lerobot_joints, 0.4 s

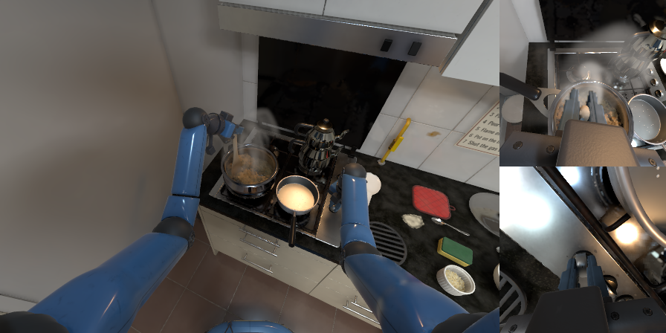R joints 16 28 61 0 -89 -141, 580 -358 87, 0 0 -100, 82 57 0, 16. L joints -7 36 84 26 -76 -29, 747 45 368, 59 -49 -64, -64 -77 0, 14. Torso joints 839. Base. Head 0 50. Camera 107 0 911, 64 0 -77, 0 -100 0
{"right_j1.pos": 15.9, "right_j2.pos": 28.0, "right_j3.pos": 61.5, "right_j4.pos": 0.0, "right_j5.pos": -89.4, "right_j6.pos": -140.9, "right_grip.pos": 17, "left_j1.pos": -6.5, "left_j2.pos": 36.5, "left_j3.pos": 83.5, "left_j4.pos": 25.7, "left_j5.pos": -76.3, "left_j6.pos": -29.0, "left_grip.pos": 15, "t1.pos": 839.2, "forward.pos": 0.0, "left.pos": 0.0, "turn_left.pos": 0.0, "pan.pos": 0.1, "tilt.pos": 50.0}

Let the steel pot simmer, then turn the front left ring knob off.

{"right_j1.pos": 15.9, "right_j2.pos": 27.9, "right_j3.pos": 61.7, "right_j4.pos": 0.1, "right_j5.pos": -89.4, "right_j6.pos": -140.8, "right_grip.pos": 0, "left_j1.pos": -6.7, "left_j2.pos": 35.7, "left_j3.pos": 84.9, "left_j4.pos": 25.6, "left_j5.pos": -76.9, "left_j6.pos": -28.6, "left_grip.pos": 0, "t1.pos": 839.3, "forward.pos": 0.0, "left.pos": 0.0, "turn_left.pos": 0.0, "pan.pos": 0.2, "tilt.pos": 49.9}
